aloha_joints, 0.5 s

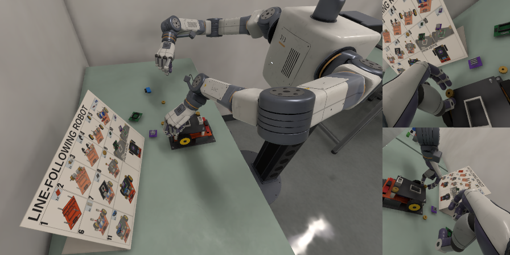R joints 49 59 -42 103 107 -59 -41, 538 -200 188, 12 31 -94, 35 87 34, 27, tips 17 18 106, 16 76 107, 6 44 74, -10 40 66, -22 39 59. L joints 98 22 -115 105 53 -73 107, 556 49 88, 0 -1 -100, -98 -20 0, 25, tips 15 -27 124, 24 -67 125, 6 -67 125, -10 -40 66, -21 -39 59. Torso joints 724. Base. Camera 646 549 657, -20 -65 -73, -97 25 4
[1.705, 0.376, -2.008, 1.840, 0.919, -1.277, 1.872, 0.26, 0.015, -0.027, 0.124, 0.024, -0.067, 0.125, 0.006, -0.067, 0.125, -0.010, -0.040, 0.066, -0.021, -0.039, 0.059, 0.847, 1.033, -0.730, 1.793, 1.873, -1.024, -0.722, 0.28, 0.017, 0.018, 0.106, 0.016, 0.076, 0.107, 0.006, 0.044, 0.074, -0.010, 0.040, 0.066, -0.022, 0.039, 0.059, 0.724, 0.000, 0.000, 0.000]

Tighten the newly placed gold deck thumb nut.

[1.628, 0.136, -1.905, 1.503, 1.265, -1.770, 2.504, 0.26, 0.015, -0.027, 0.124, 0.024, -0.067, 0.125, 0.006, -0.067, 0.125, -0.010, -0.040, 0.066, -0.021, -0.039, 0.059, 0.856, 1.034, -0.728, 1.797, 1.874, -1.030, -0.711, 0.28, 0.017, 0.018, 0.106, 0.016, 0.076, 0.107, 0.006, 0.044, 0.074, -0.010, 0.040, 0.065, -0.021, 0.039, 0.059, 0.719, 0.000, 0.000, 0.000]
